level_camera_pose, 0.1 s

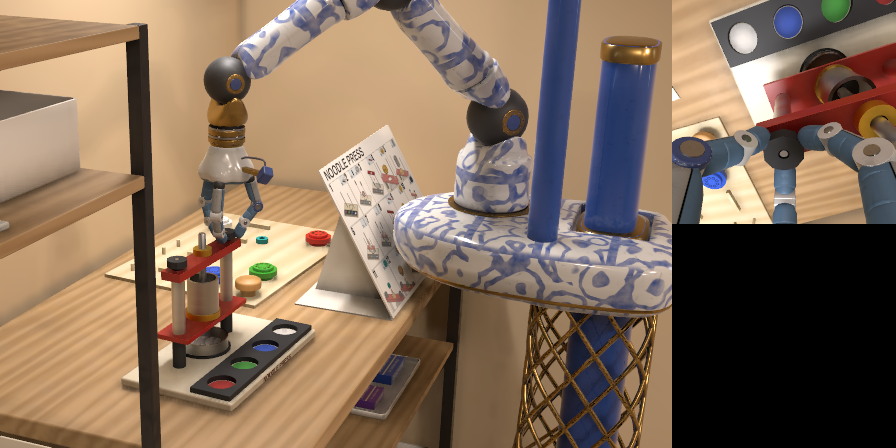R -169 528 1556, -2 100 0, -95 -2 -32, 25, tips 0 -21 146, 18 10 146, -17 11 147. Base. Camera 725, 1 31 95, 100 -3 0
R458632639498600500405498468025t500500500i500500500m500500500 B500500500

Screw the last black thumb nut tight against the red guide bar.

R458632639498600501401498513010t500509497i486493494m513491493
